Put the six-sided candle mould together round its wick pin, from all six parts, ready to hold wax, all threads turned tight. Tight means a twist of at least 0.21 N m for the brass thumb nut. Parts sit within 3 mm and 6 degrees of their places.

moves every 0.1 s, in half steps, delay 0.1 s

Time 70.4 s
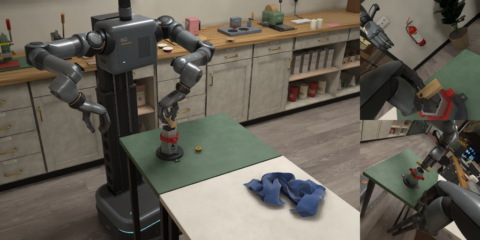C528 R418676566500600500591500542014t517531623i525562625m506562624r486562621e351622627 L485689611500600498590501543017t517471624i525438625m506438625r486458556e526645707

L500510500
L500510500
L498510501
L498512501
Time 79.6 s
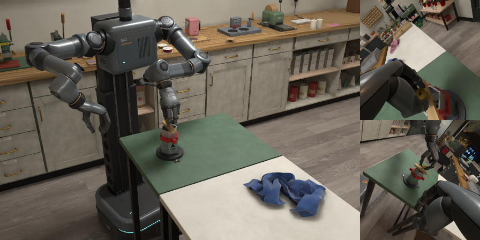C528 R418676566500600500591500542014t517531623i525562625m506562624r486562621e351622627 L485690611501600499450501587022t517473623i525434624m506435624r487458557e521660709

L501508502
L501506502
L500504500
hold
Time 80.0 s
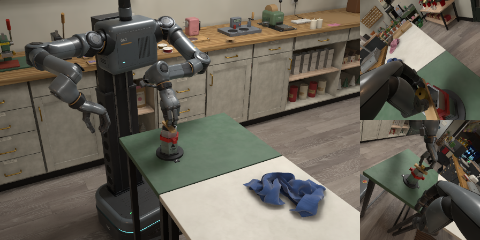C528 R418676566500600500591500542014t517531623i525562625m506562624r486562621e351622627 L485692611501600499450501587022t517473623i525434624m506435624r487458557e521661709

L500500500
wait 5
Lr500499499
Lt501493498i500503499m500503499
Lt500501500i500499500m500500501r500501500
Lm500499500r500501501
Lt500501500i500498500m500498500
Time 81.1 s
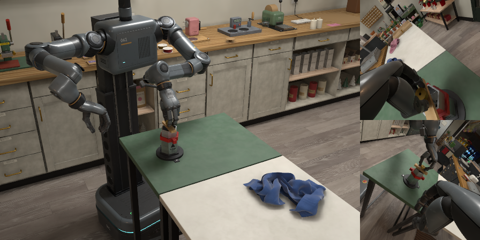C528 R418676567500600500591500542014t517531623i525562625m506562624r486562621e351622627 L485692611501600499450501587025t516475623i525433624m506434625r487458557e521660709

Lt500502500i500498500m500498499
Lt500503500i500497500m500497500
Lt500504500i500497500m500497500
Lt500502500m500496500r500501503
Li500498500r500501505
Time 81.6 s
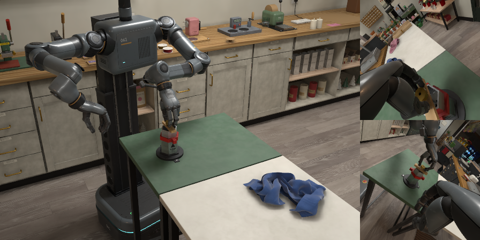C528 R418676566500600500591500542014t517531623i525562625m506562624r486562621e351622627 L485692611501600499450501587032t516478623i526430624m506430625r487458557e521661709

Lr500501505
L521498502r500501506
L554496499503500500500
L548496521r500500503
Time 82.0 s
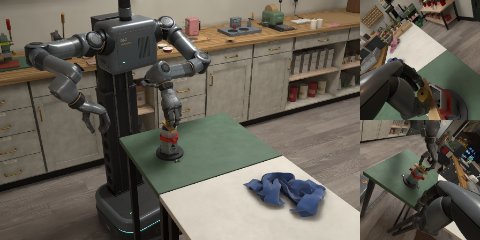C528 R418676566500600500591500542014t517531623i525562625m506562624r486562621e351622627 L488692611501600500450501587034t516479623i526428624m506428624r487460564e522660710

L509498553
L468500544
L441498501
L431500467
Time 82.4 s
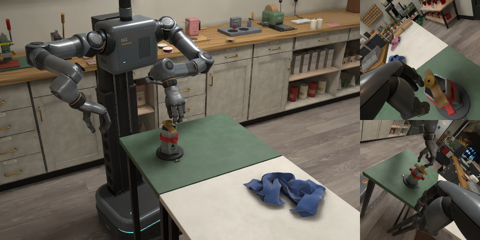C528 R418676567500600500591500542014t517531623i525562625m506562624r486562621e351622627 L489691618501600500450500586035t516479623i526428624m506428624r487460566e525662715

L420500452e452486446
R492502496 L446500448i499511499
L491498447m500506499
R496496505 L537498470i500501500
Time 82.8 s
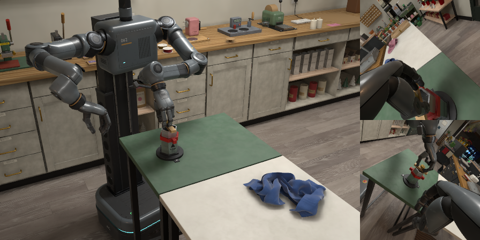C528 R417677566500600500591500542014t517531623i525562625m506562624r486562621e351622627 L478691608501600501450499586035t516479623i526429624m506427625r487460566e517660705

R506498505 L561500505i500499500
L565500527
R507500500 L566502535
L550502547t494493499e543508548
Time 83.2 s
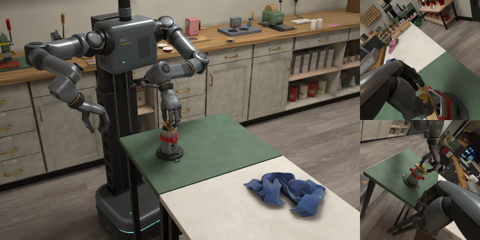C528 R417676567500600500591500542014t517531623i525562625m506562624r486562621e350622627 L488691609500600501450500587042t521487624i526428624m506428624r487460566e520660707

L508502561t497492499e533512545
L467500542t500498500
R494498502 L439498498500500500500
R493500500 L428498466
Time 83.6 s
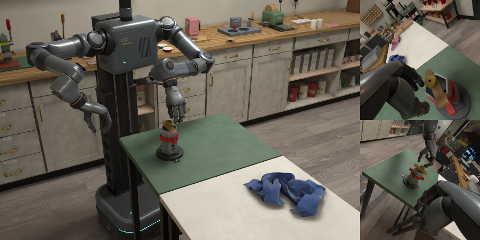C528 R419676567500600500591500542014t517531623i525562625m506562624r486562621e351623627 L489691618500600500450500586034t516478623i526428624m506428624r487460566e526662715

R493502498 L418500453
L448502449i499510499
L494498448i500504500m500507499
L539498469i500501500
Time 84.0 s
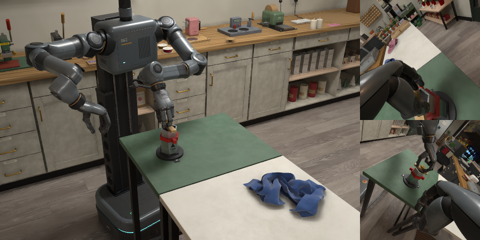C528 R417677566500600500591500542014t517531623i525562625m506562624r486562621e351622627 L478692608501600501450500586035t517479624i526428624m506427625r487460566e516661705

L558500504i500499500e530494520
R508498501 L566502528i500499500
R508500501 L566500535m500499500
R506500501 L550500547
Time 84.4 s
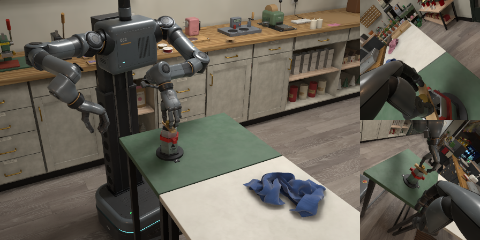C528 R417676567500600500591500542014t517531623i525562625m506562624r486562621e350622627 L488691609500600500450500587042t521487624i526428624m506428625r487460566e520659707

L509502563t496491499
L468502544t499497500
R496500501 L439498498t500499500
R493500500 L428498466t501501500e459488448
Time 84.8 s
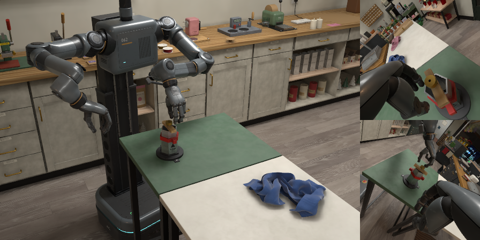C528 R419676567500600500591500542014t517531623i525562625m506562624r486562621e351623627 L489691618500600500450500586034t516478624i526428624m506427625r487460566e525663716

R493502498 L418500453
R490502497 L448500449i499511499
L494498448i500504500m500507499
L539498469i500501500
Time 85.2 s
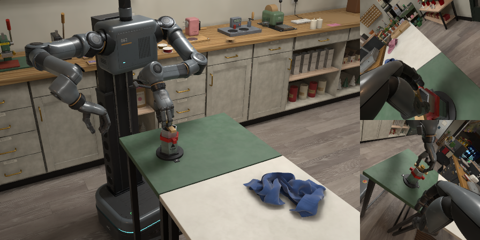C528 R417677566500600500591500542014t517531623i525562625m506562624r486562621e351622627 L478692608501600501450500586035t517479623i526428624m506426625r487460566e517660705

R508496504 L561500505i500499500m500501500
L568500527
R508500501 L566502535
L550502547t494493499e542506546
